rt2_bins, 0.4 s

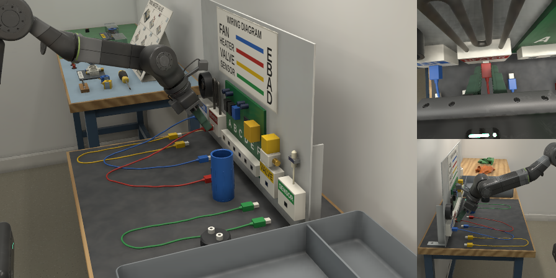R 720 38 942, 51 0 -86, -1 -100 0, 17. Base. Camera 335 -1255 1470, 27 88 -39, 95 -31 -5

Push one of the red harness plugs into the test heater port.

0 133 128 128 127 126 128 255 128 128 128
